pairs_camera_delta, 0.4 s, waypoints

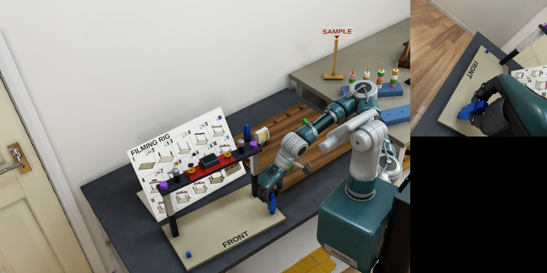R 238 225 1612, 10 77 63, -89 35 -30, 16, tips 15 29 124, 24 60 125, 6 61 125, -10 42 56, -22 41 51. Base. Camera 2085, -11 -76 -64

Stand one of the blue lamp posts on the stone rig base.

position x=+1 y=+5 z=+5 rotation rx=-0.2 ry=+0.1 rz=+0.2 grip=-15 thumb thumb_x=+3 thumb_y=+24 thumb_z=-8 index index_x=-2 index_y=-14 index_z=-5 middle middle_x=-1 middle_y=-11 middle_z=-6 ring ring_x=+0 ring_y=+0 ring_z=+0 little little_x=+0 little_y=+0 little_z=+0 | base forward=+0 left=+0 turn_left=+0.0
